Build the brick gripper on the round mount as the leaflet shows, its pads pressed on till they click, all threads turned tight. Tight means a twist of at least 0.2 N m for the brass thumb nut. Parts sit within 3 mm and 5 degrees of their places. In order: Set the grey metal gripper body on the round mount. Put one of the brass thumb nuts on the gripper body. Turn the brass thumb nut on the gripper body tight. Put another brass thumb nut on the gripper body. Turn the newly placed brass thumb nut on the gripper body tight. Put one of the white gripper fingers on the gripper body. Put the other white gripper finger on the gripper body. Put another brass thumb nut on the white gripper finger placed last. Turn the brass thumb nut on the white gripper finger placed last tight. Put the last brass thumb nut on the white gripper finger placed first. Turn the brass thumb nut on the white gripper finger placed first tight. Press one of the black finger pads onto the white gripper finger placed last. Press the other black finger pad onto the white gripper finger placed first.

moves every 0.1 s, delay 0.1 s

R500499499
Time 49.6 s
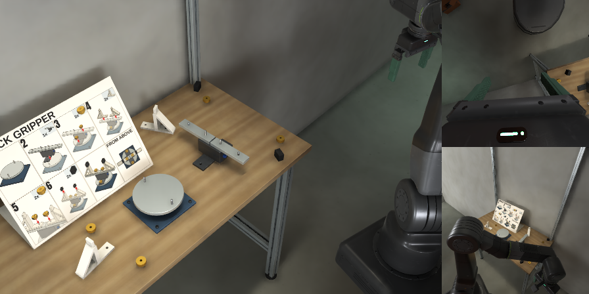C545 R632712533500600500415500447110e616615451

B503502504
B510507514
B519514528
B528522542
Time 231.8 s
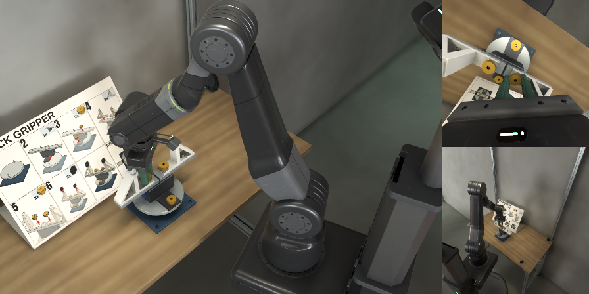C545 R453750468500600500481500402023e503621436

R501499500500555501500
R501499500500555500500
R501499500499555501500
R501499500500554501500
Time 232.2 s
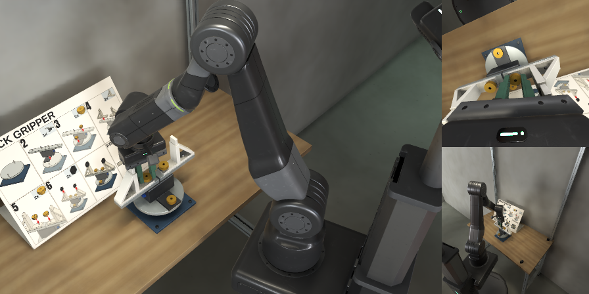C545 R453750468500600501415500448023e503621436

R501499500500554500500
R501499500500555500500
R501499500500552501500
R501499500500533501500
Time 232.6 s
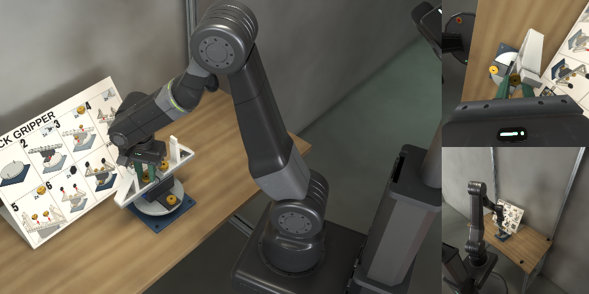C545 R453750468500600500407500536023e503621436

hold
R501499500500503500500
hold
hold
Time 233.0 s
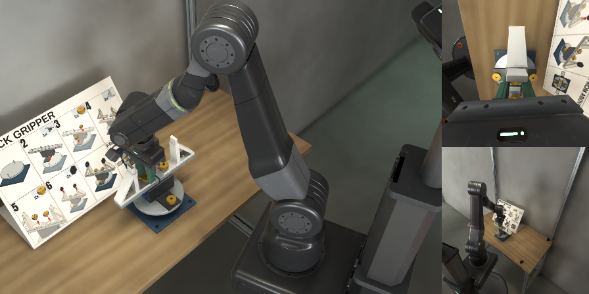C545 R453750468500600500421500561024e504621436

R501499500500509500500
R501499500500516500500
R501499499500512500500
hold
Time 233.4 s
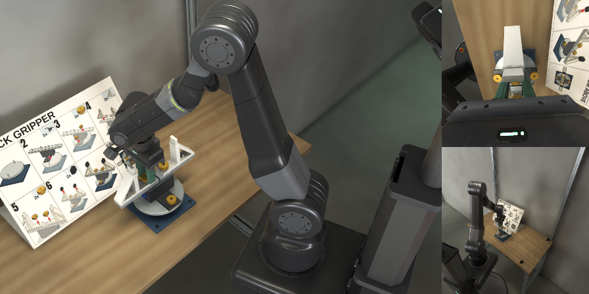C545 R453750468500600500428500570025e504621436

hold
R501499500500501500510
hold
hold
hold
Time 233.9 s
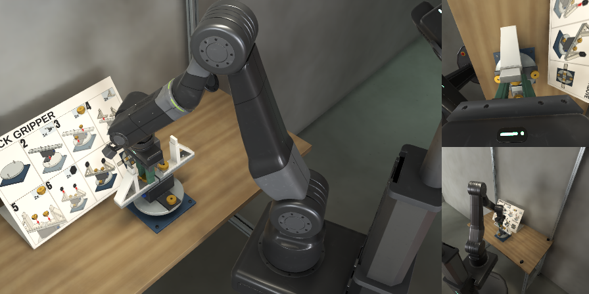C545 R453750468500600500431500573028e503621436

R501498500
R501494499
R503489499500499500500
R512481500500496500500
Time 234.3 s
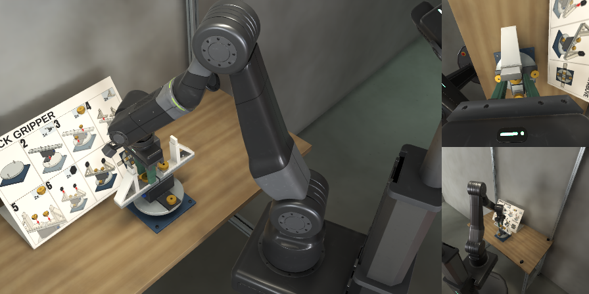C545 R453749468500600500431500573035e504620436

R524474501500493500507
R539476502500489501500
R551483504500486500500
R558491508500483500500
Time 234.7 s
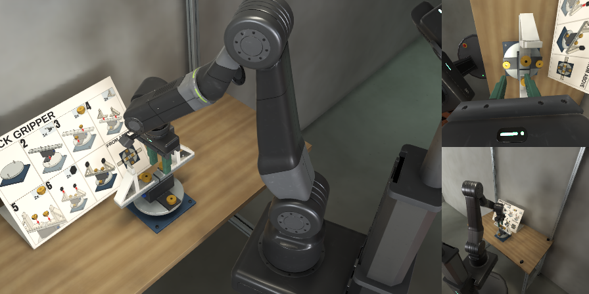C545 R466739469499600500422499563042e518615433

R561497512500481499500
R560499516500481499500
R558501519500481499500
R556505522500481499500
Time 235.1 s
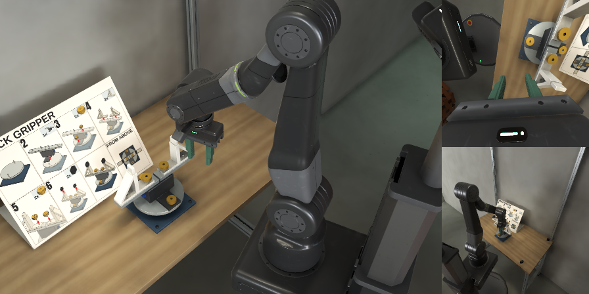C545 R488738473499600500410499543042e535612430

R554510526501481499500
R552519530501480499500
R550528533501480499500
R548536537501481499500
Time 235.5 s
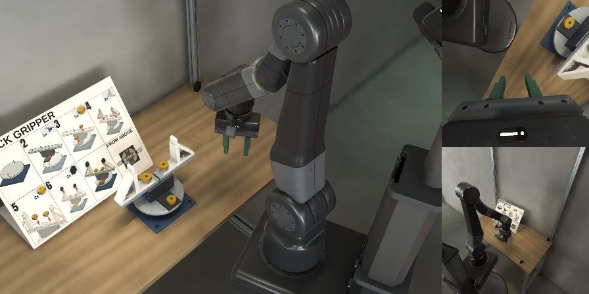C545 R512742484499600500401499515042e539612432

R546540541501481499500
R544541545501481499500
R542541547501481498500
R537538546501483498500
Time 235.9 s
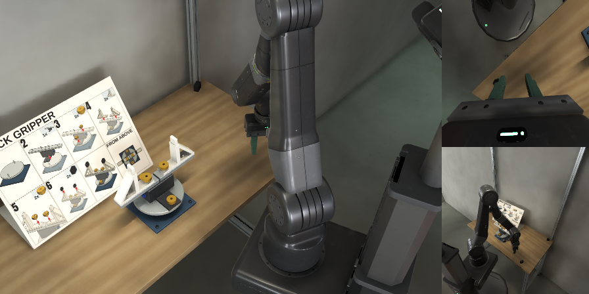C545 R532759501498600500401498486042e532618458

R531532541501485499500
R522523530501489499500
R513514518501493499500
R505506509
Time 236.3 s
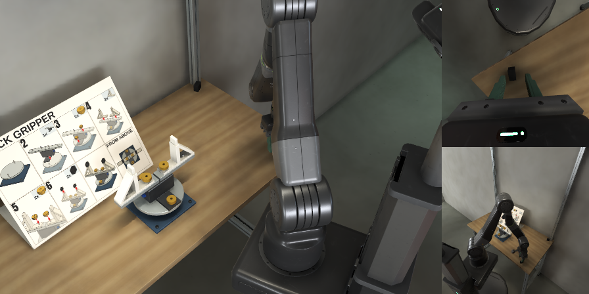C545 R546773519500600499407499463042e536629482

hold
hold
hold
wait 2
R499500499
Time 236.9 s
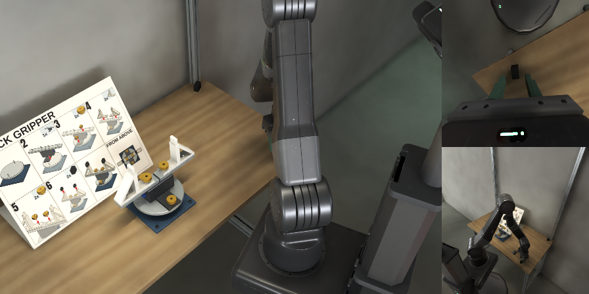C545 R547774520500600500408500462042e536630484

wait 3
R500503497500499500500
R501508496500498500500
R501514496
R500518498
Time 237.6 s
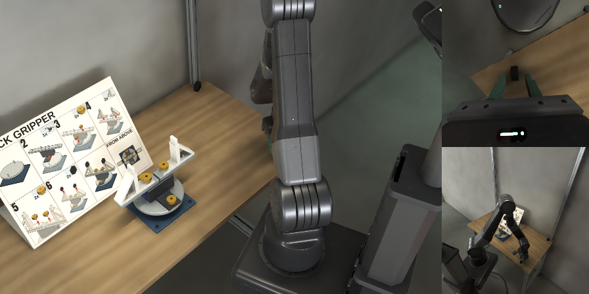C545 R547776520500600500408500461042e536631486

R500515499
R500510499
hold
R500501499
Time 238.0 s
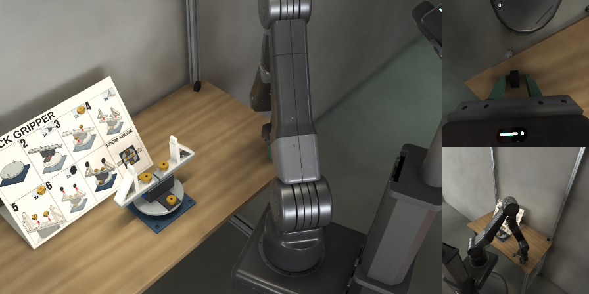C545 R547782519500600500408500460042e535636491

hold
R500500499500500500460
R500499499500500500460
R500499499500500500460
hold
R500500499500500500461
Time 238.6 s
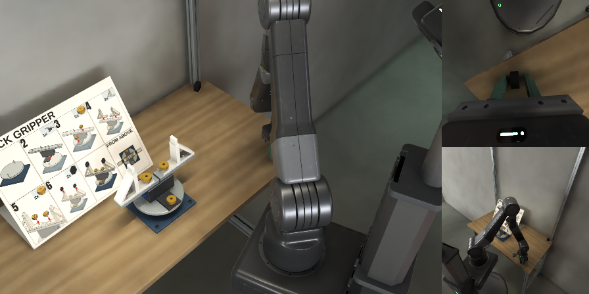C545 R547782519500600500408500460027e535636492

hold
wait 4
R494494497500499500500
R486487493500498500500
R473476487500496500500
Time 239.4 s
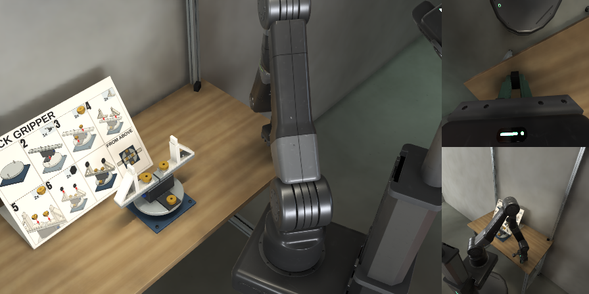C545 R546782519500600500408500460016e534635491

R462466483500494500500
R452458479500493500500
R447453476500492501500
R445450474500492501500
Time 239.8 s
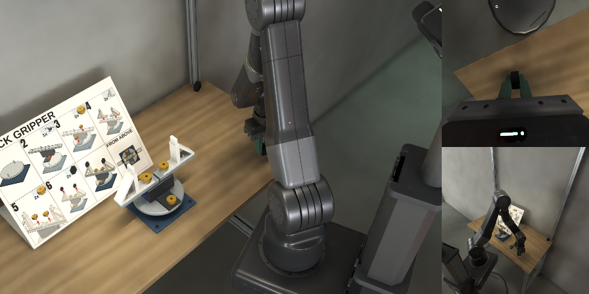C545 R530768513501600500412501453016e527625473

R444450474499492501500
R444450475499491501500
R444451475499491501500
R444452475499492501500
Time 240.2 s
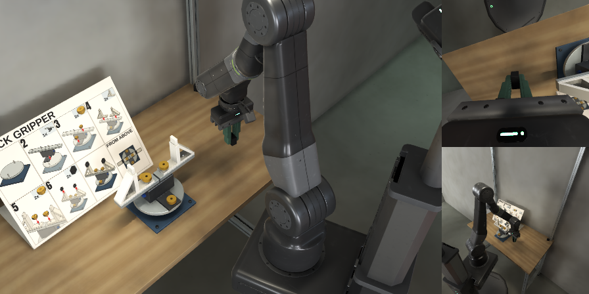C545 R506747502500600501419501442016e527616447

R444455476499492500500
R447463477499492500500
R451474479499493501500
R462488484499495501500
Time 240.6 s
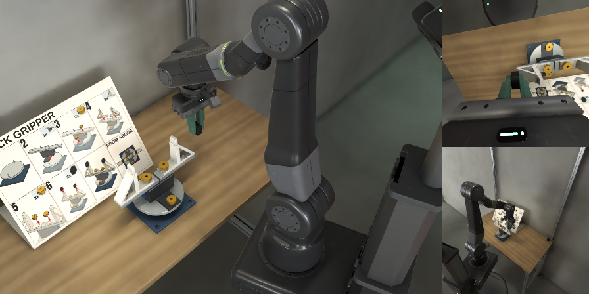C545 R483728491501600501426501432016e530613435

R475500489500496501500
R487507494
R495508498
R499505500
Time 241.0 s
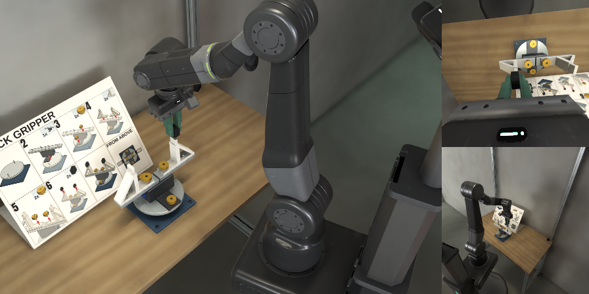C545 R471726486500600500430500428016e527614435

hold
hold
hold
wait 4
R501501500499500499500
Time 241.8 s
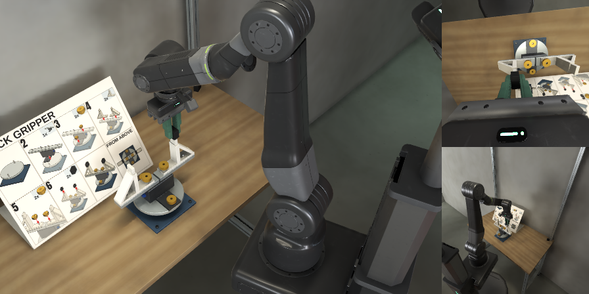C545 R470727486499600500430500428017e526614436

R501504501
R501508501
R501510499
R500511499
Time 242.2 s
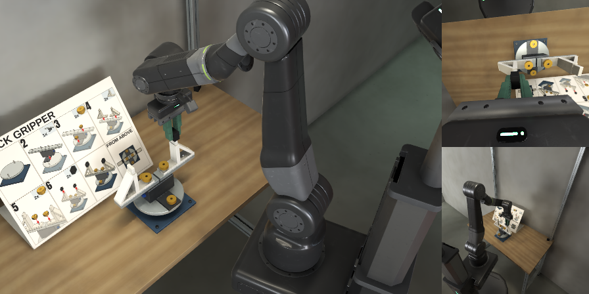C545 R471730487501600499430500428017e524614437

R500511500
R500507500
hold
hold
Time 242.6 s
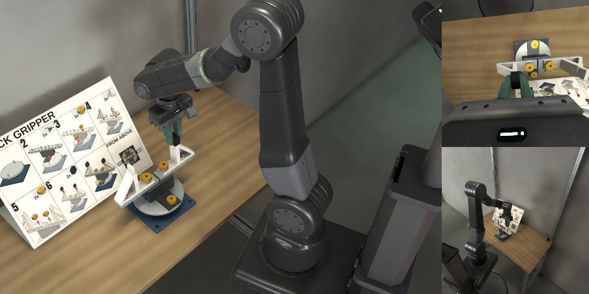C545 R470734487501600499430500428017e521615438

R501503500
R500506500
R500508500
R500509500
R500509500
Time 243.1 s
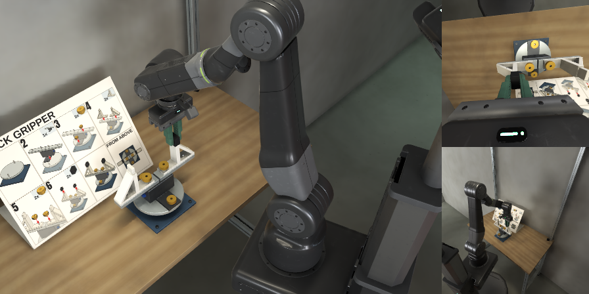C545 R471734487500600500430500428017e521615438

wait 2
R500505500
R500502500
R500499500
R500497500
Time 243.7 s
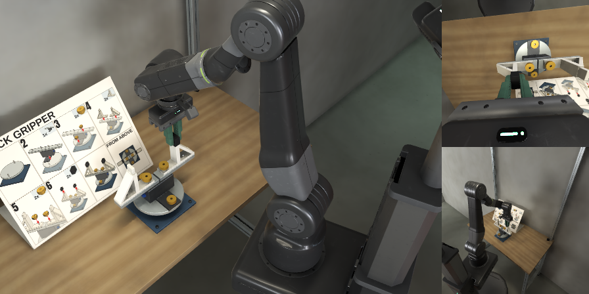C545 R471734487500600500430500428017e521615438

hold
hold
R500497500500500500515
hold
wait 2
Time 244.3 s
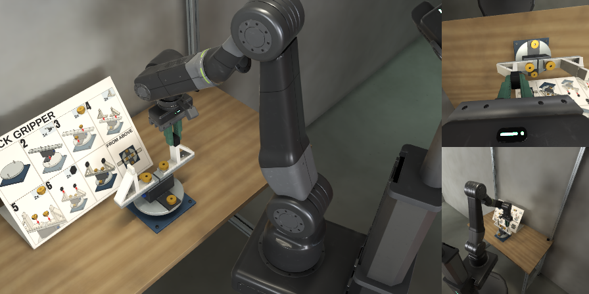C545 R471734487500600500430500428017e522615438

hold
R501499499
R501497499
R501493499
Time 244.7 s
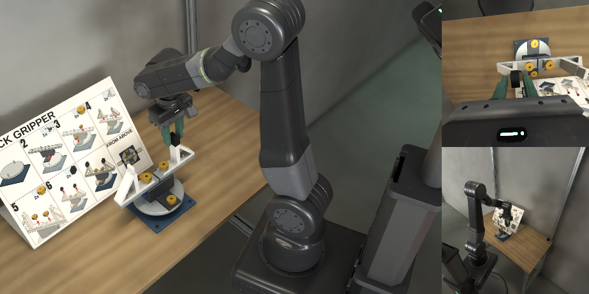C545 R470733487500600500430500428032e522615438

R501485501
R501477503500498500500
R501475510502494499500
R502479522504488498500
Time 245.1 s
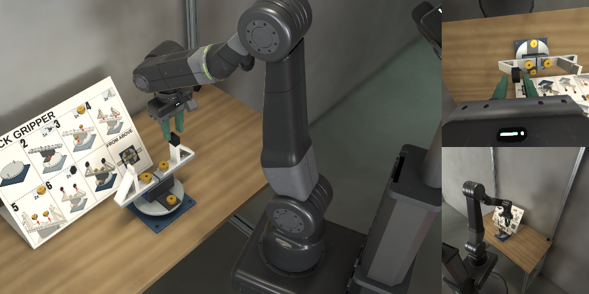C545 R470727487500600500431500427032e525614436

R503487538506481497506
R504495552508474495500
R505500561509469494500
R505503565509466492500
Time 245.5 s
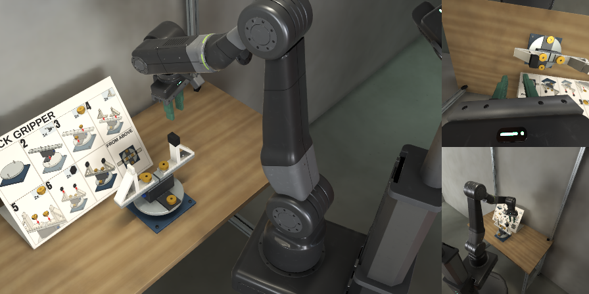C545 R472721503503600509454509412032e524615440

R505509567510466490500
R505518567510466489500
R505528567509466488500
R506536567509467486500
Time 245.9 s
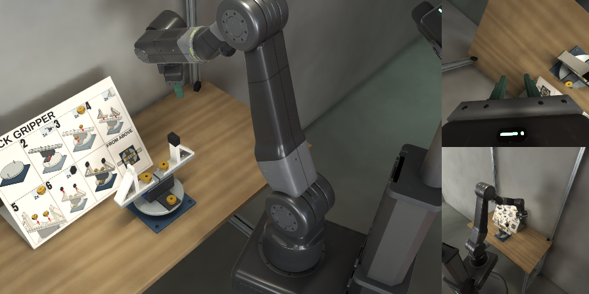C545 R474723528508597522498522403038e514620453

R505540567508467485500
R505541566508467484500
R505542566508468483500
R505542566507469482500
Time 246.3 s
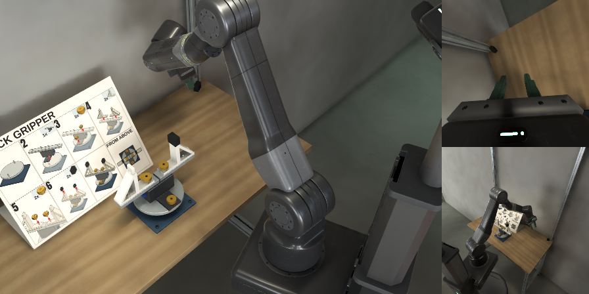C545 R476741561514591540555526421038e504633474

R505541564506471481500
R505541560506473481500
R503539549506477483500
R502535535504484488500
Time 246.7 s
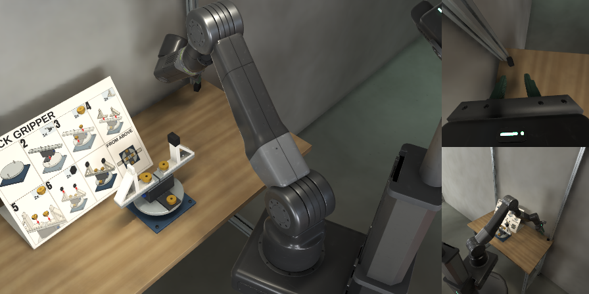C545 R479760589518583553588510454038e498653494

R501527521503490493500
R500518508502495497500
R500509501
hold
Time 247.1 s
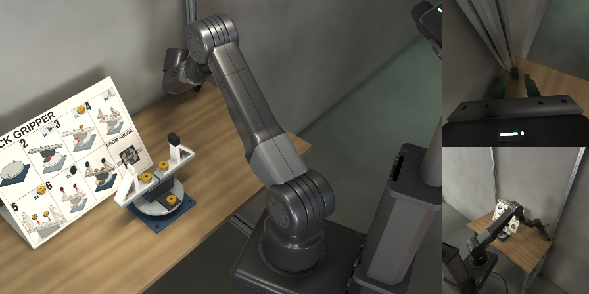C545 R479772600519578559595499470038e496665503

hold
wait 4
R501498498
hold
hold
